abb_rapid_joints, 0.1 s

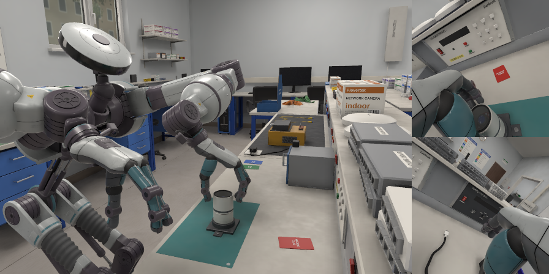R joints 64 114 -28 139 49 -54 77, 585 -484 193, 27 -16 -95, 91 -28 31, 119, tips 21 -14 152, 30 130 154, 6 130 154. L joints 142 13 -102 114 70 -94 123, 648 -129 98, 0 -3 -100, -93 -37 2, 67, tips 22 -14 153, 33 -102 155, 9 -102 155. Torso joints 286. Base. Camera 877 -919 458, -32 92 -22, 94 33 -2
T_ROB_R: MoveAbsJ [64.2,114.3,-28.0,138.6,49.2,-54.3,77.4], vmax, fine, tool0;
T_ROB_R: g_MoveTo 119.0;
T_ROB_R: Set_thumb [21.4,-13.6,151.9];
T_ROB_R: Set_index [29.9,129.6,153.6];
T_ROB_R: Set_middle [5.8,130.3,154.5];
T_ROB_L: MoveAbsJ [142.1,13.2,-102.0,113.7,69.8,-94.0,122.5], vmax, fine, tool0;
T_ROB_L: g_MoveTo 67.3;
T_ROB_L: Set_thumb [21.6,-14.1,153.4];
T_ROB_L: Set_index [33.2,-101.8,154.8];
T_ROB_L: Set_middle [8.9,-101.6,154.6];
Set_torso [285.7];
Set_base [0.0,0.0,0.0];

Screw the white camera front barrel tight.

T_ROB_R: MoveAbsJ [64.6,114.6,-28.3,138.6,49.4,-53.8,77.4], vmax, fine, tool0;
T_ROB_R: Set_thumb [21.2,-13.5,151.9];
T_ROB_R: Set_index [30.0,129.5,153.6];
T_ROB_R: Set_middle [5.7,130.2,154.5];
T_ROB_L: MoveAbsJ [144.1,5.4,-104.3,104.6,84.4,-104.7,146.5], vmax, fine, tool0;
T_ROB_L: g_MoveTo 65.1;
T_ROB_L: Set_thumb [21.6,-16.1,153.4];
T_ROB_L: Set_index [33.2,-99.8,154.8];
T_ROB_L: Set_middle [8.9,-99.6,154.6];
Set_torso [284.5];
